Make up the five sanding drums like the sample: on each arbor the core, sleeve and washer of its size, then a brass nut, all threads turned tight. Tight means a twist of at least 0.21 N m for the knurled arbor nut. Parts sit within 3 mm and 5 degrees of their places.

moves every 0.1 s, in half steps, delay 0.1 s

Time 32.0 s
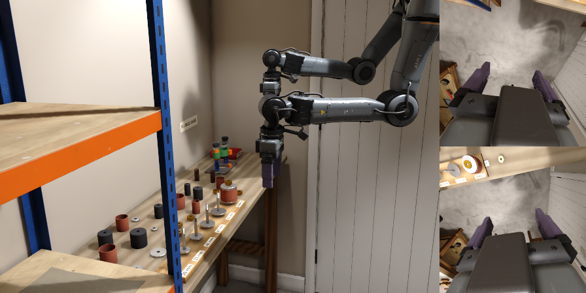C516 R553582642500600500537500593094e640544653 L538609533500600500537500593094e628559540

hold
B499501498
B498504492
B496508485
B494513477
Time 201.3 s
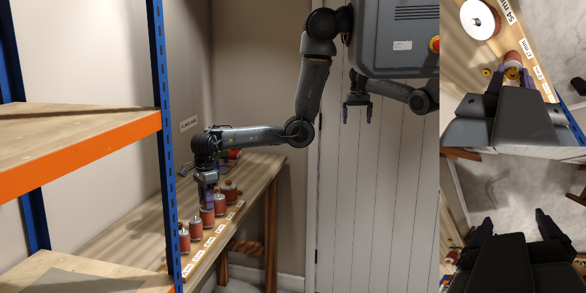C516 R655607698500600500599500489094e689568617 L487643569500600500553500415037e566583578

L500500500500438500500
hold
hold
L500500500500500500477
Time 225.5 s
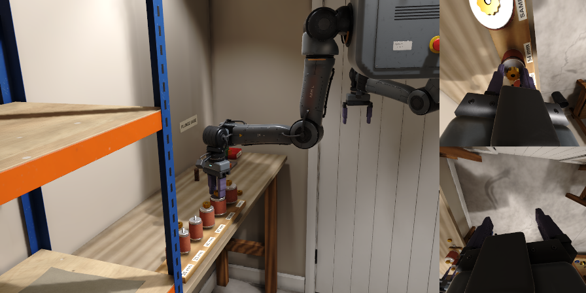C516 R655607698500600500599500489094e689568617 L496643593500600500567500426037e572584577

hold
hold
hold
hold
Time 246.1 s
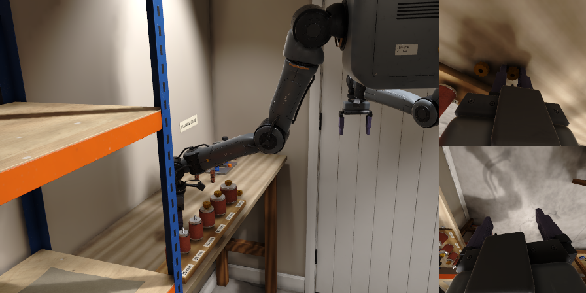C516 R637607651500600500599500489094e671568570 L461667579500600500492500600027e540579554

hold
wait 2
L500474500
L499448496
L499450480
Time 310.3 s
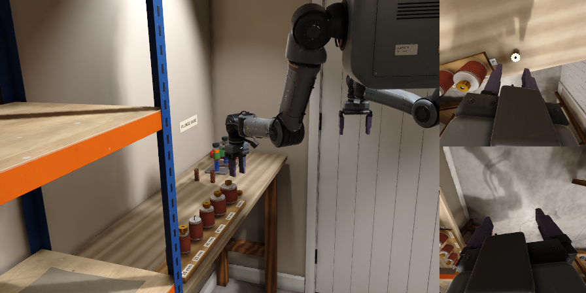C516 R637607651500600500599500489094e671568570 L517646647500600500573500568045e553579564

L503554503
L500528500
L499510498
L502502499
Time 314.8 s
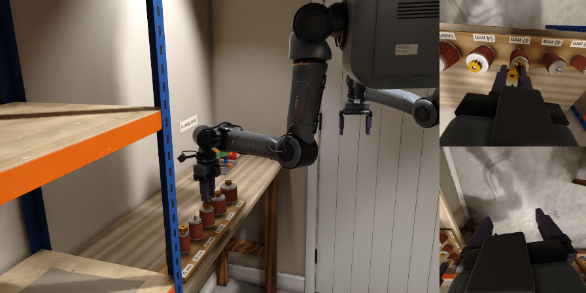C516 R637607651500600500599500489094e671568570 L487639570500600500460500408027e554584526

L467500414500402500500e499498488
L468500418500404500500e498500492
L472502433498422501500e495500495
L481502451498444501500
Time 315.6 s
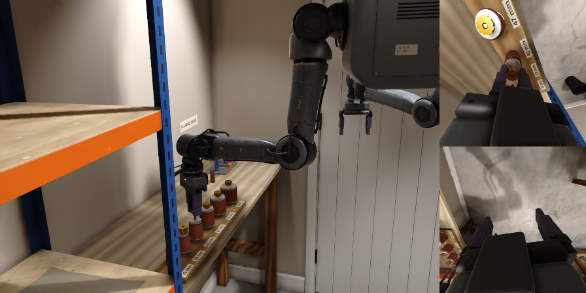C516 R637607651500600500599500489094e671568570 L478639547500600500550500413027e553584523

L500508500
L500516500
L500520500
L500520500
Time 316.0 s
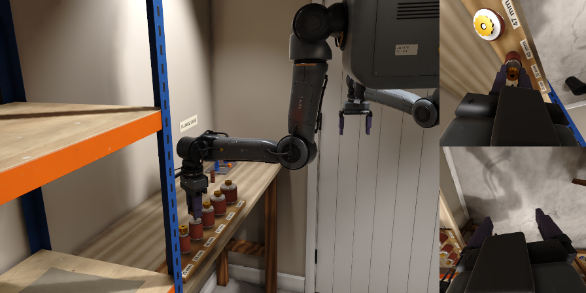C516 R637607651500600500599500489094e671568570 L478642547500600500549500413027e555584527

L501514502
hold
hold
L501502502500546500500
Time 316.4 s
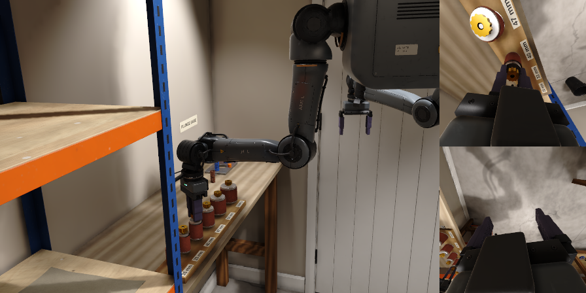C516 R637607651500600500599500489094e671568570 L478643547500600500549500413027e555585530

L501502502500590500500
L501502502500604500500
L501502502500606500500
L501502502500608500500
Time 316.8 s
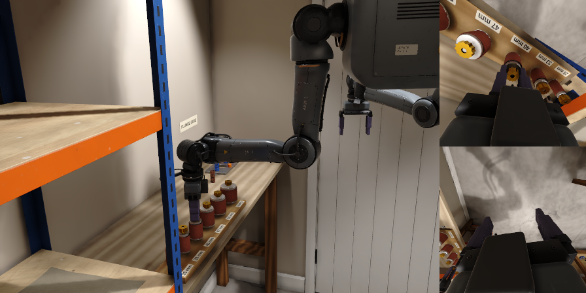C516 R637607651500600500599500489094e671568570 L478643547500600500488500401027e559585530

L501502502500608500500
L501502502500606500500
L501502502500606500500
L501502502500608500500
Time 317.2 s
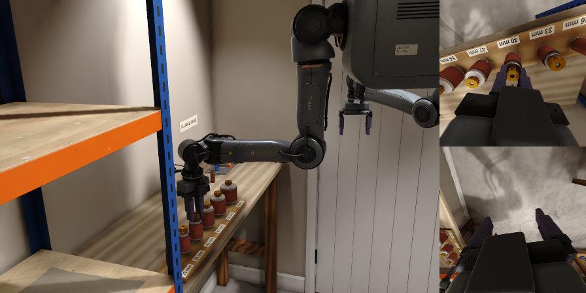C516 R637607651500600500599500489094e671568570 L478643547500600500420500440027e563585531

L501502502500608500500
L501502502502606499500
L501502502502606499500
L501502502500608500500
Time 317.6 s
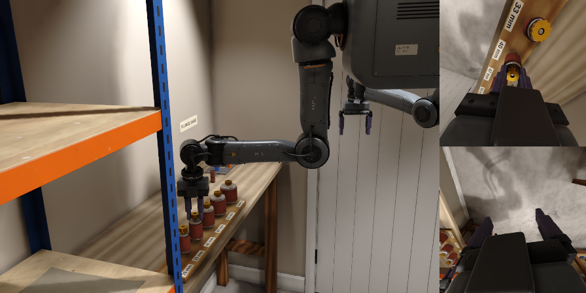C516 R637607651500600500599500489094e671568570 L478643547500600500404500527027e567585533

L501502502500608500500
L501502502500606500500
L501502502500606500500
L501502502500608500500
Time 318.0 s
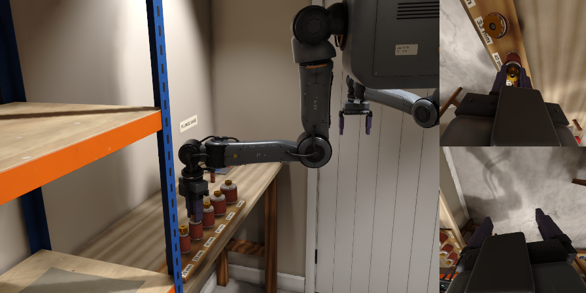C516 R637607651500600500599500489094e671568570 L478643547500600500444500583027e568585534

L501502502500608500500
L501502502499606498500
L502502501500606500500
L502502501500608500500e483500515
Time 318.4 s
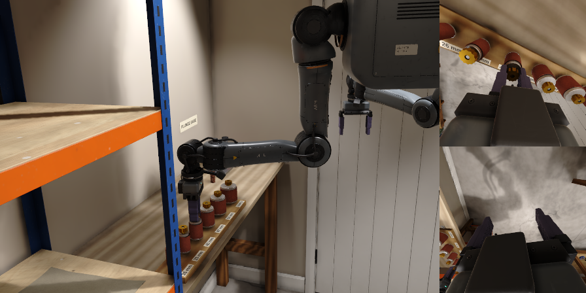C516 R637607651500600500599500489094e671568570 L478644547500600500522500597027e567585536

L502502501499606498500
L502502501499606498500
L501502502500606500500
L501502502500606500500
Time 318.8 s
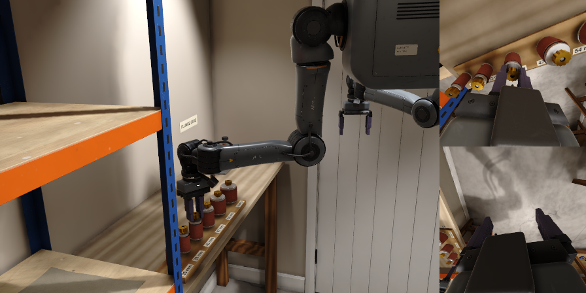C516 R637607651500600500599500489094e671568570 L478644547500600500586500550027e564585538

L501502502500604500500
L501502502500604500500
L501502502500606500500e488498501
L501502502500606500500e498500499
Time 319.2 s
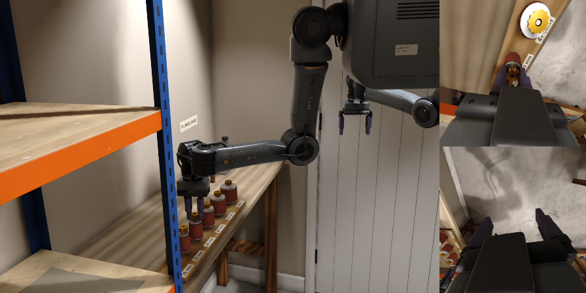C516 R637607651500600500599500489094e671568570 L478644547500600500593500462027e559585540

L501502502500604500500e499500498
L501502502500604500500e499500498
L501502502500604500500e499500498
L501502502500604500500e501500498
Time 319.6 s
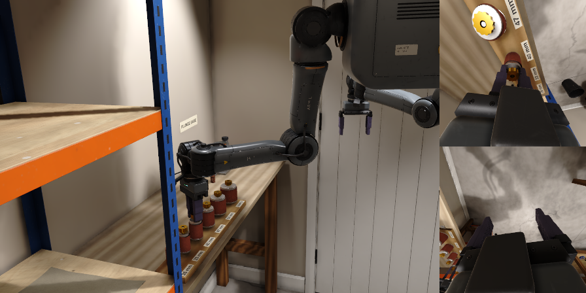C516 R637607651500600500599500489094e671568570 L478644547500600500546500411027e558585540

L501502502500606500500e499498496
L501502502500606500500e499498496
L501502502500604500500e496500499
L501502502500604500500e492500502
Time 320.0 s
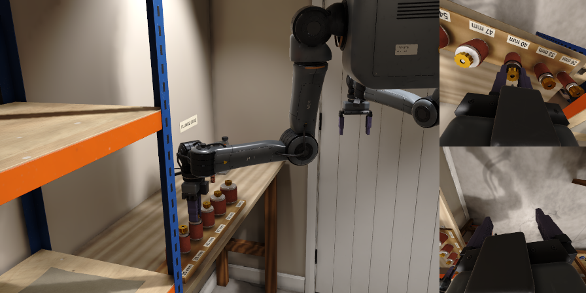C516 R637607651500600500599500489094e671568570 L478644547500600500467500406027e558585540

L501502502500598500500e492498500
L501502502500560500500
L501502502500520500500
hold
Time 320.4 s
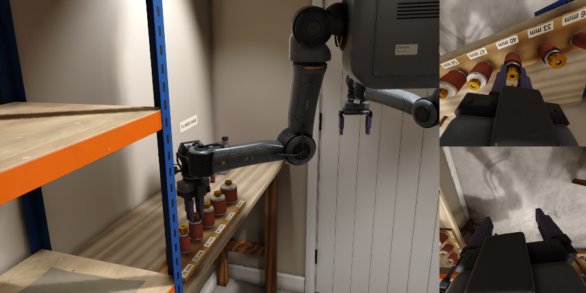C516 R637607651500600500599500489094e671568570 L478644547500600500421500439027e557585541

hold
L501502502500498500510
hold
hold
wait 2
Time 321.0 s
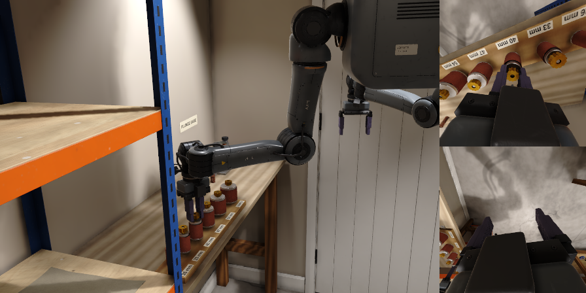C516 R637607651500600500599500489094e671568570 L478644547500600500421500439033e556585541

hold
L500500500500474500500
L500500500500430500500
L500500500500402500500
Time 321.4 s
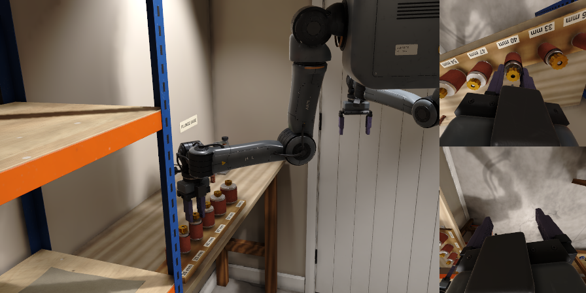C516 R637607651500600500599500489094e671568570 L478644547500600500426500433037e557585540

L500500500500394500500
L500498500500394500500
L499500498500392500500
L499500498498394501500
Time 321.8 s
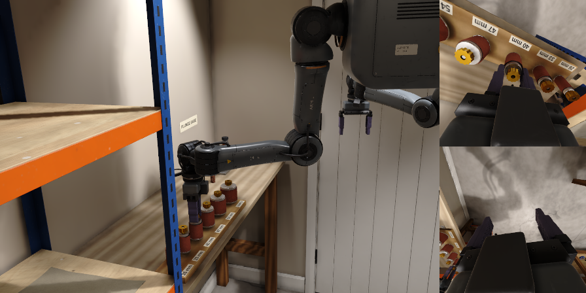C516 R637607651500600500599500489094e671568570 L478644547500600500496500400037e562585539

L500500500498394501500
L501500502500394500500
L500500500500392500500
L500500500498392501500
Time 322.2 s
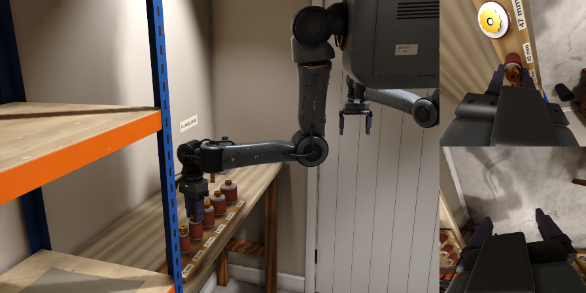C516 R637607651500600500599500489094e671568570 L478644547500600500571500429037e566585537

L499500498498394501500
L500500500500394500500
L500500500500394500500
L500498500500394500500
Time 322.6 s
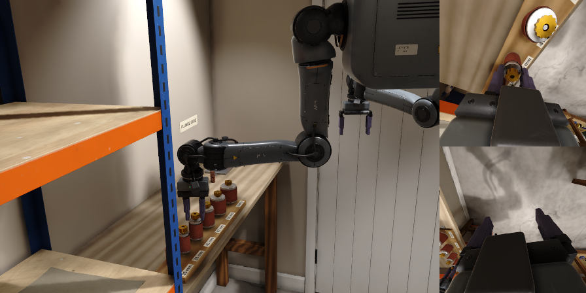C516 R637607651500600500599500489094e671568570 L478644547500600500600500505037e568585535

L500498500500392500500
L500500500498392501500
L500500500498394501500
L500500500500394500500
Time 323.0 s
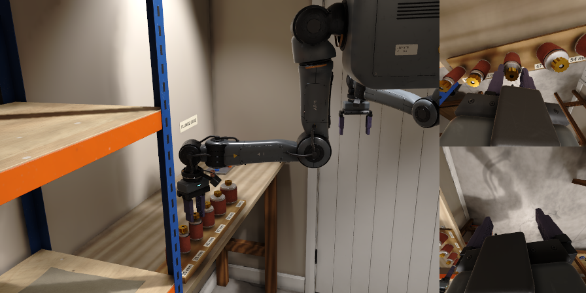C516 R637607651500600500599500489094e671568570 L478644547500600500563500577037e568585533

L500500500500394500500
L500500500500394500500
L500500500500392500500
L500500500500394500500
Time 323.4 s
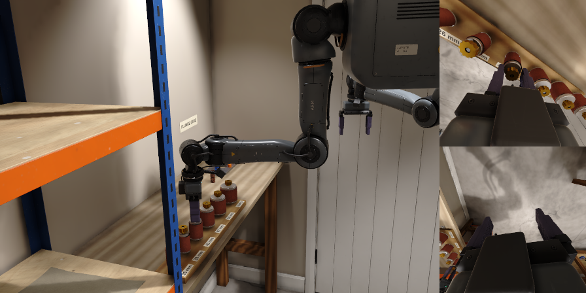C516 R637607651500600500599500489094e671568570 L478644547500600500476500597037e565585532

L500500500500394500500
L500500500500392500500
L498500501500392500500e465498495
L500500500499394498500
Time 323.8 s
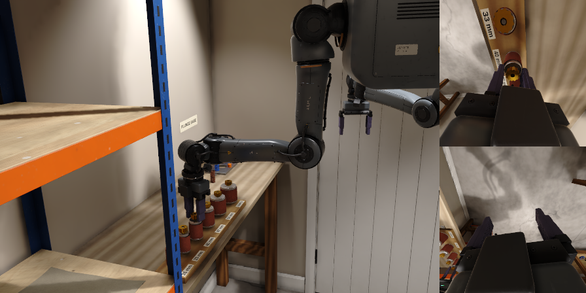C516 R637607651500600500599500489094e671568570 L478644547500600500417500556037e562585531

L500498500500394500500e482498494
L499500498500394500500e496498499
L502500499499394498500e500498500
L500500500500394500500e499498498
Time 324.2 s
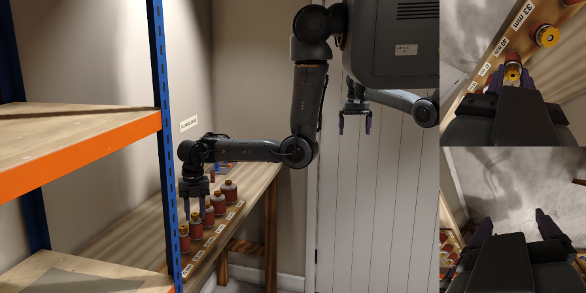C516 R637607651500600500599500489094e671568570 L478644547500600500403500477037e557585531

L499500498498392501500e502500499
L500500500500392500500e501500498
L500500500500392500500e500500500
L500500500500392500500e498500499
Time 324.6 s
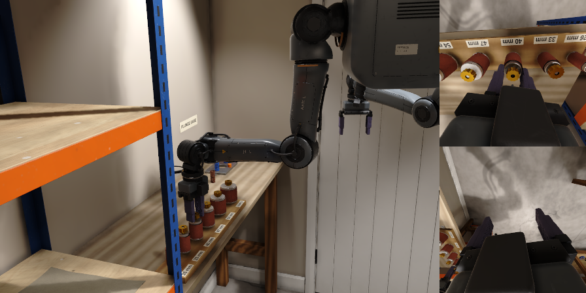C516 R637607651500600500599500489094e671568570 L478644547500600500451500413037e557585530

L500500500500392500500e496498499
L500500500500392500500e493498498
L500500500500392500500e489498497
L500500500500418500500e491498496
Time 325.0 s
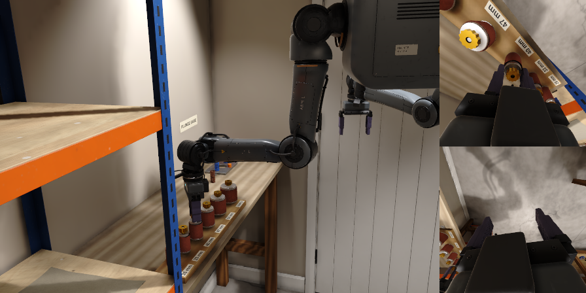C516 R637607651500600500599500489094e671568570 L478644547500600500532500405037e556585530

L500500500500462500500
L500500500
hold
L498500501500500500478
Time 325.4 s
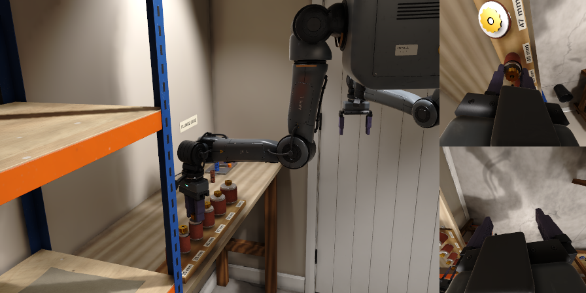C516 R637607651500600500599500489094e671568570 L478644547500600500564500424037e555585530

hold
hold
hold
hold
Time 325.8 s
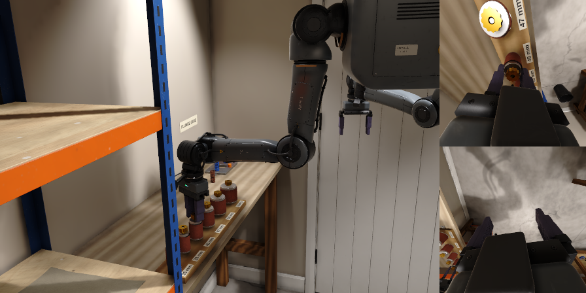C516 R637607651500600500599500489094e671568570 L478644547500600500565500424033e555585530

hold
hold
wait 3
L501498502500546500500
L501500502500590500500
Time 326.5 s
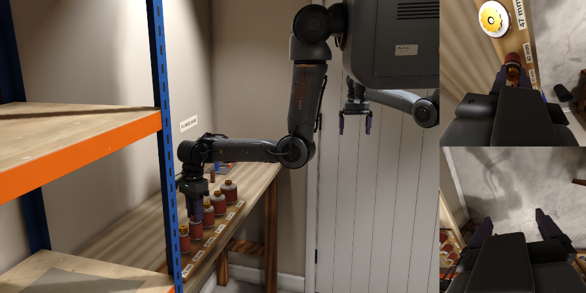C516 R637607651500600500599500489094e671568570 L478644547500600500553500415027e556585530

L501500502500604500500
L501500502500604500500
L501500502500604500500
L501500502500604500500
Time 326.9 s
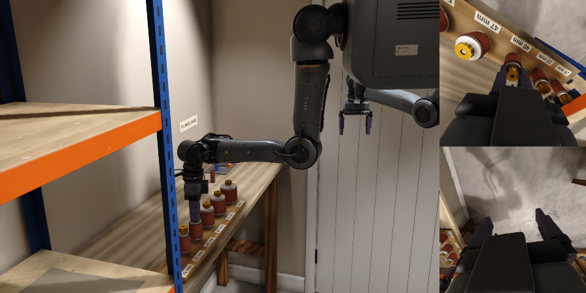C516 R637607651500600500599500489094e671568570 L478644547500600500486500401027e560585531

L501500502500604500500
L501500502500604500500
L501500502500604500500
L501500502500604500500
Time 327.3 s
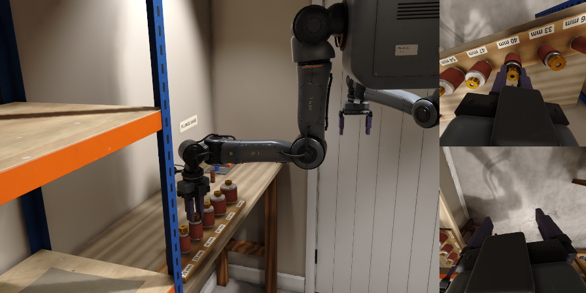C516 R637607651500600500599500489094e671568570 L478644547500600500413500450027e565585531

L501500502500604500500
L501500502500604500500
L501500502501604498500
L501500502501604498500
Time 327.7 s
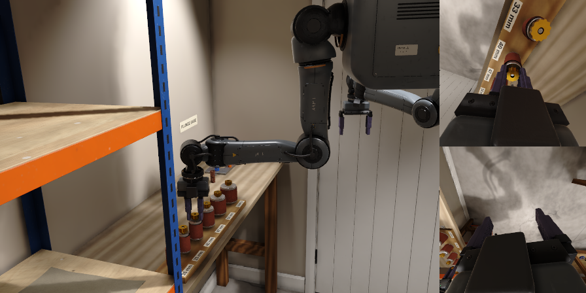C516 R637607651500600500599500489094e671568570 L478644547500600500404500528027e567585533

L501500502500602500500
L501500502500602500500
L501500502500604500500
L501500502500604500500
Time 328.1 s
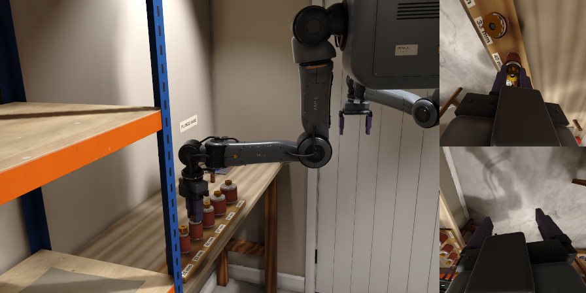C516 R637607651500600500599500489094e671568570 L478644547500600500454500589027e568585534

L501500502499604498500
L501500502499604498500e488498516
L501500502500602500500
L501500502500604500500
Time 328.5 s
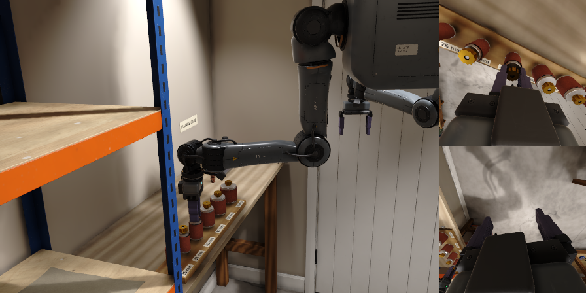C516 R637607651500600500599500489094e671568570 L478644547500600500522500598027e567585536

L501500502500604500500
L501500502500604500500
L501500502499604498500
L501500502499604498500
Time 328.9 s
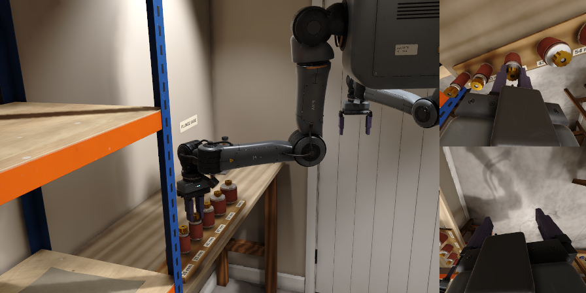C516 R637607651500600500599500489094e671568570 L478644547500600500586500552027e564585538

L501500502500604500500
L501500502502604499500
L501500502502604499500e486498510
L501500502500604500500e497500503
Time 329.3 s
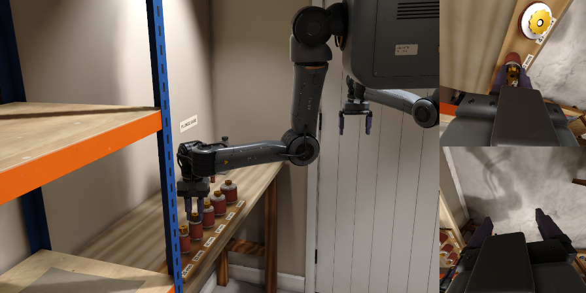C516 R637607651500600500599500489094e671568570 L478644547500600500593500464027e559585540

L501500502500602500500e499500502
L501500502500602500500e501500502
L501500502500604500500e500498500
L501500502500604500500e500498500
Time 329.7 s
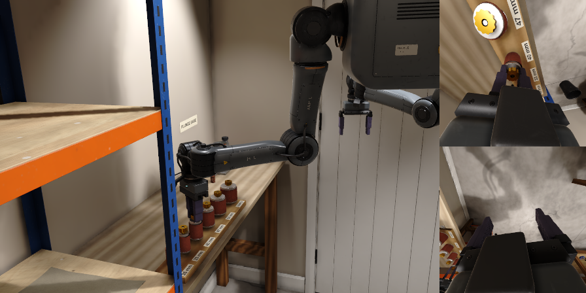C516 R637607651500600500599500489094e671568570 L478644547500600500548500413027e558585540

L501500502500604500500e502500501
L501500502500604500500e501500502
L501500502499604498500e497498503
L501500502499598498500
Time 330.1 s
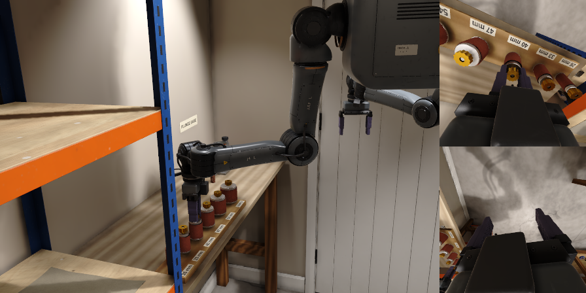C516 R637607651500600500599500489094e671568570 L478644547500600500471500404027e558585540

L501500502500560500500e499500502
hold
hold
hold
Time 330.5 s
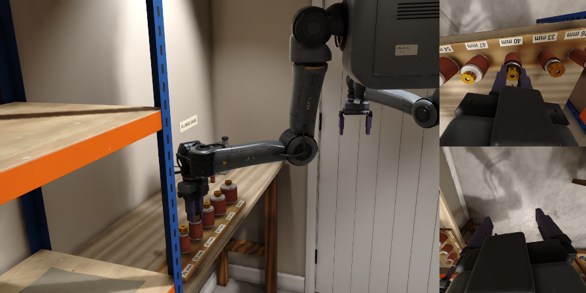C516 R637607651500600500599500489094e671568570 L478644547500600500438500422027e558585540

L501500502500500500510
hold
hold
hold
L502500499500498500500
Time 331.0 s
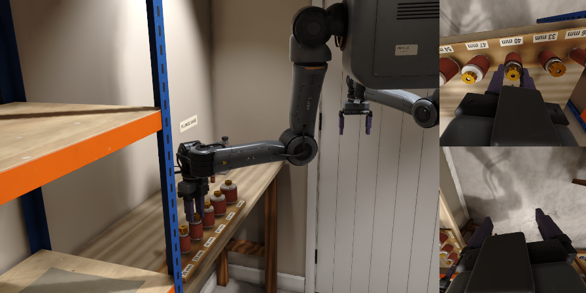C516 R637607651500600500599500489094e671568570 L478644547500600500437500422037e558585540

hold
L500500500500474500500
L498500501500432500500
L500500500500406500500
